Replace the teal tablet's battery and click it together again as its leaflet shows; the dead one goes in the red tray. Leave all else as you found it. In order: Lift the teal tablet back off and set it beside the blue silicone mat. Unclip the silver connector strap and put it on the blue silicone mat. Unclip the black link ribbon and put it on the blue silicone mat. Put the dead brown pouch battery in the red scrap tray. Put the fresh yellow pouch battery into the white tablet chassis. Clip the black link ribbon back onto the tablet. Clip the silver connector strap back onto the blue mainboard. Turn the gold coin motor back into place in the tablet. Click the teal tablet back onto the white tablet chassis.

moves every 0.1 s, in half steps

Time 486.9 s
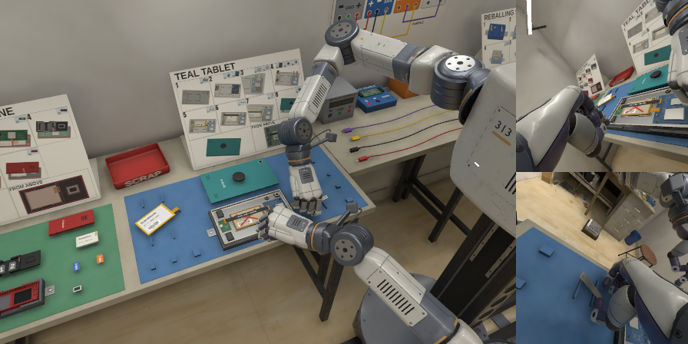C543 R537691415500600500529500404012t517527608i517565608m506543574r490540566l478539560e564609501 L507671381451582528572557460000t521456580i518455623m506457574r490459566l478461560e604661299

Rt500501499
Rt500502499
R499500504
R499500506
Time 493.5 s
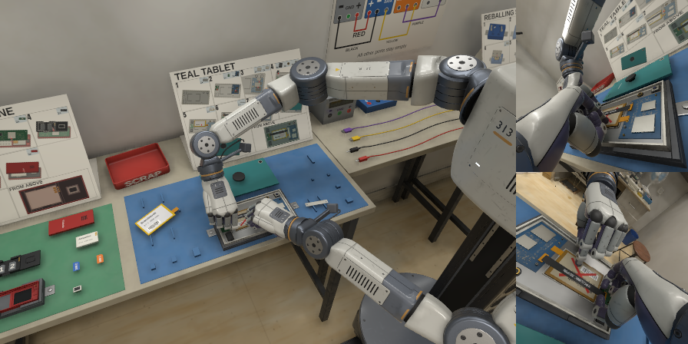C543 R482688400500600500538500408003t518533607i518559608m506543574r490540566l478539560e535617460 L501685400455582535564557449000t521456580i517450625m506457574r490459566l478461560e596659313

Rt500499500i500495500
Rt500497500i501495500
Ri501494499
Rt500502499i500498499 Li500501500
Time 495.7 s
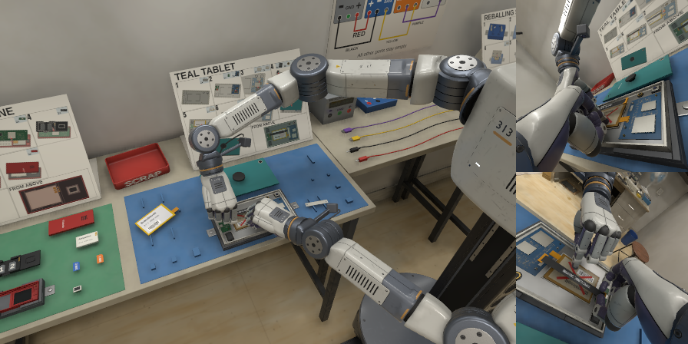C543 R482684400500600500538500408000t518534607i519554609m507543569r491541561l479540555e535615462 L501685400455582535564557449000t521456580i517451625m506457574r490459566l478461560e596659313

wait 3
Li499497500
hold
Li499497501
Li499496501
R496502501 Li499497500
L498512500
R498496500t500505497m500501499 L498494500e493492493
R500488502r499500499 L500472500500500500500i499497500e487482484
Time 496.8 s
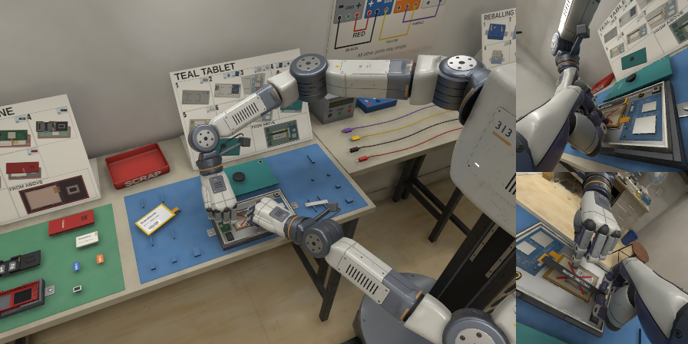C543 R481683400500600500538500408000t518534607i519554609m507544568r491541561l479540555e535615462 L501684400455582535565557449000t521456580i517452625m506457574r490459566l478461560e595658312

R508486509l500500499 L503454493501500504500i499496501e492482477
R520488521500502500500m500500499 L510448478503498504500i500498501e505492471
R540490539r500501499 L520468445505496503500i500499500
R555492557500504500500m500500499 L529492417505496505500i500501500
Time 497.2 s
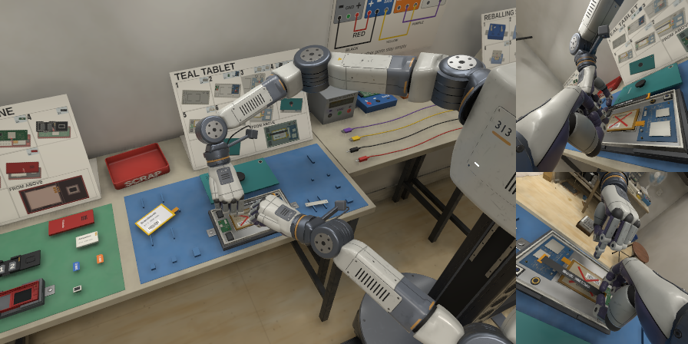C543 R487681406500600500537500407000t518534607i519554609m507544567r490541560l478540554e538613469 L503675392452580536564560452000t521456580i517451625m506457574r490459566l478461560e597657305

R567496567m500500499 L531508405505496505500
R575496573500504498500 L532510409505496505500
R575498575500506498500r500500499l500500499e567482585 L526510424503498504500
R575502575500506500500m500500499e570478579 L520508441503498504500
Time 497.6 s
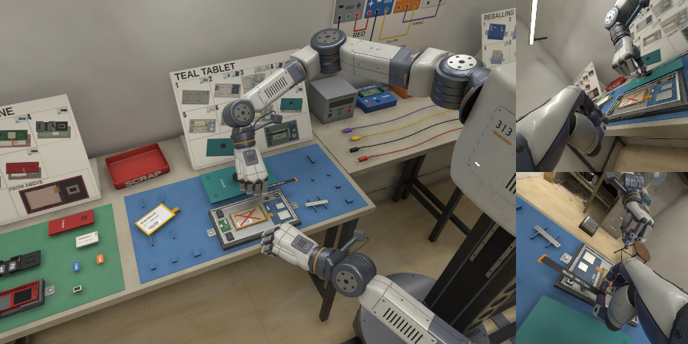C543 R503680422500600500533500406000t518534607i519554609m507544566r490542559l478540554e551610489 L510677374448577537563563455000t521456580i517452625m506457574r490459566l478461560e608659289

R573506574500504500500 L513506459
R568508571500504498500 L510504476
R563514564500504498500 L504500489
R555524555500504498500 L502502498
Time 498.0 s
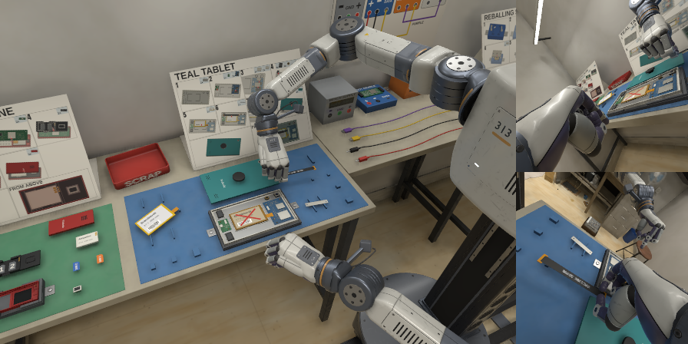C543 R517682437499600500530500405000t518534607i519554609m507544566r490542559l478540553e566607503 L512677369448577537563564456000t521456580i517452625m506457574r490459566l478461560e612659284

R543532545
R531536533500502500500
R522534522
R515530515
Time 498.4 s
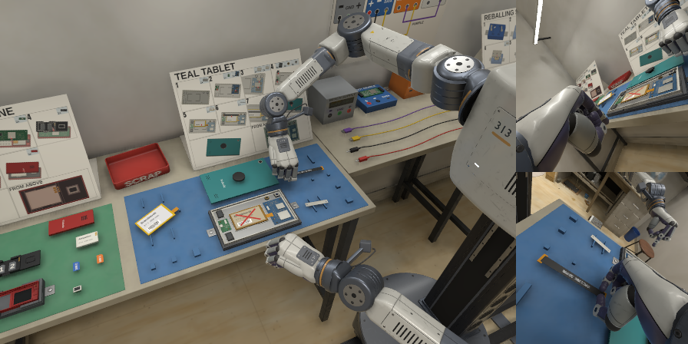C543 R524690444499600500529500404000t518534607i519554609m507544566r490542559l478540553e573606507 L512677369448577537563564456000t521456580i517452625m506457574r490459566l478461560e612659284

R510522510500500498500
R505514507
R502506502
hold
hold
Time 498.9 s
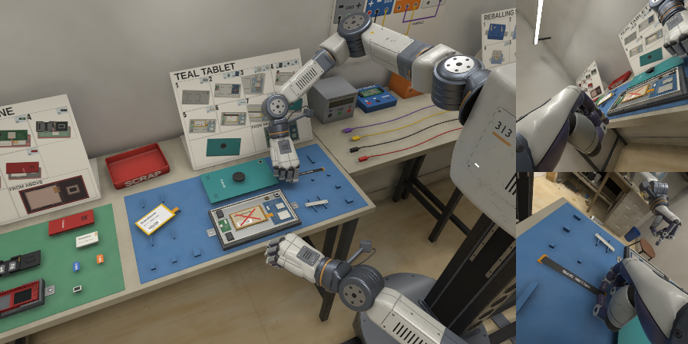C543 R525692445500600500529500404000t517534607i519554608m507544566r490542559l478540553e573606507 L512677369448577537563564456000t521456580i517452625m506457574r490459566l478461560e612659284

R502506502t500503500i500498499m500500501
R502508502t498493504i498510503m500500504r500500502l501500502
Rt496482507i496523506m500499507r500500504l500500503
R500508502t498477508i496528506m500498505r500499503l500499503
R499510504t498478505i496528505m500499504r500500502
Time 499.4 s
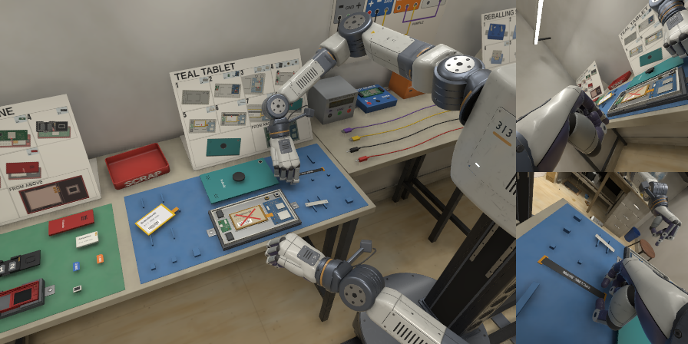C543 R525691445500600500529500404015t514525610i517568611m507543572r490541562l478540556e574606508 L512677369448577537563564456000t521456580i517452625m506457574r490459566l478461560e612659284

Rt499479503i497524503m499501503r500500502l500500502
R497514507t499482502i498520502r500500502l501500502
R497512507t500484502i499516502r500500502
R499504504i500511502r500500502l501500501
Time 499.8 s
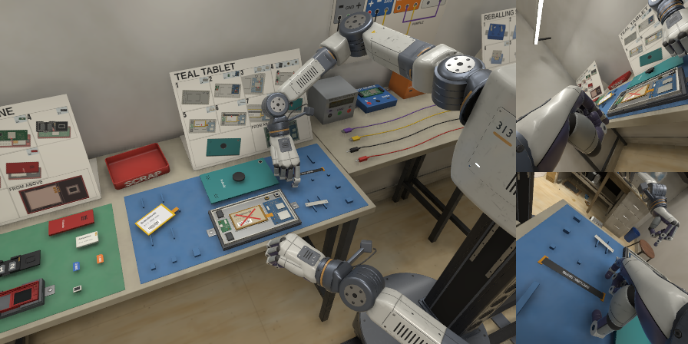C543 R525690445500600499529500404043t513508612i514590613m506544574r490541564l479540558e574606508 L512677369448577537563564456000t521456580i517452625m506457574r490459566l478461560e612659284

R498496502t501491501i500505502l500500501
R495488497t501496501i500500502r500499501 L498500500
R492476487t501502501i500494501r500499501
R480462469500498500500t501508500i501490499
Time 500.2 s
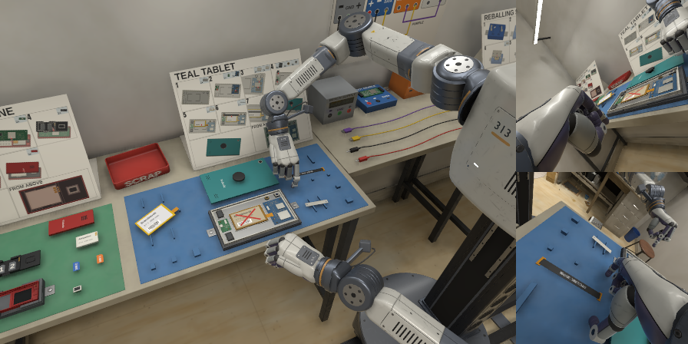C543 R524687444500600500529500404053t514501614i514593616m506544575r490541565l478540559e574606508 L511677369448577537563564456000t521456580i517452625m506457574r490459566l478461560e612659284

R467454453500496502500t501509500i501490499
R453464435500496500500
R443476421500494500500e428508452
R439488416500494500500t500501500
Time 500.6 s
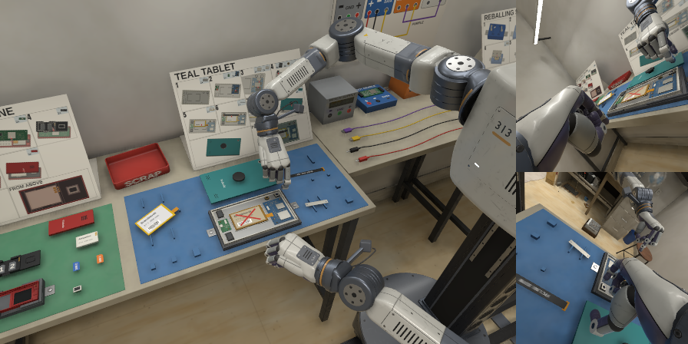C543 R515680431500600500532500405039t515510614i515584615m506544575r490540566l478540559e563608501 L512677369448577537563564456000t521456580i517452625m506457574r490459566l478461560e612659284

R439496416500494500500
R444502417500494500500
R447502422
R455504435500496502500
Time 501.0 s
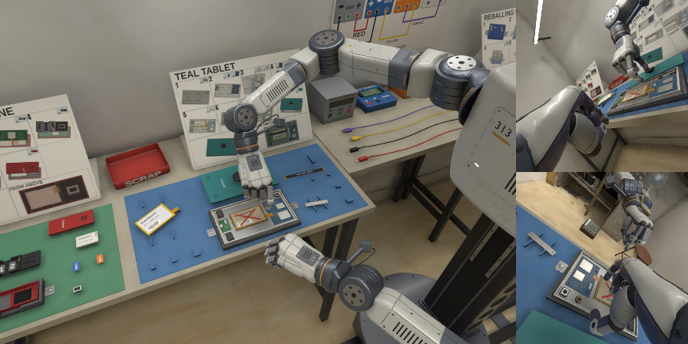C543 R502679413501600500536500407038t515510614i515583615m506544575r490540566l478540559e548611486 L511678369448577537563564456000t521456580i517452625m506457574r490459566l478461560e612659284

R466506449 L500500500500500502500
R477504466
R486504478500498500500e483496475
R492504491e494496489
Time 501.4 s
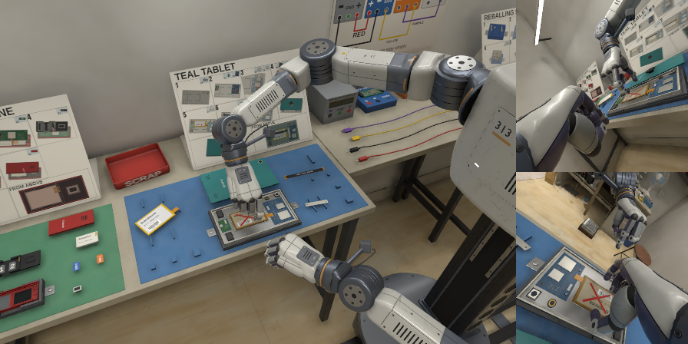C543 R497680405501600500538500407038t515510614i515583615m506544575r490540566l478540559e542612477 L511677369447576537562565456000t521456580i517452625m506457574r490459566l478461560e612659285

hold
hold
hold
R500500500
R500502500
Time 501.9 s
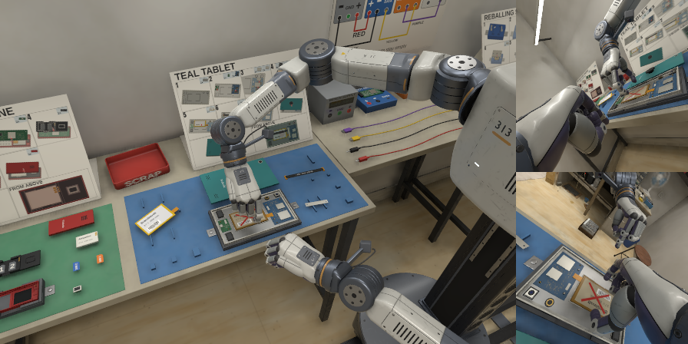C543 R496681404500600500538500408038t515510614i515583615m506544575r490540566l478540559e542612477 L511677369447576537562565456000t521456580i517452625m506457574r490459566l478461560e612659285

R502512500
R502524500
R500530498
R500528498498500502500
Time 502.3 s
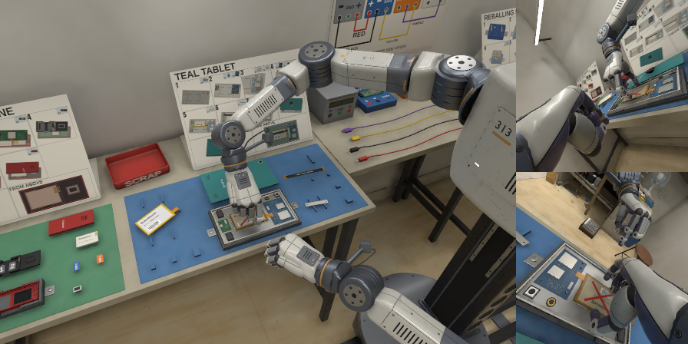C543 R496685404500600500538500408038t515510614i515583615m506544575r490540566l478540559e542614476 L511677369447576537562565456000t521456580i517452625m506457574r490459566l478461560e612659285

R500522500
R500514500
hold
R500512500
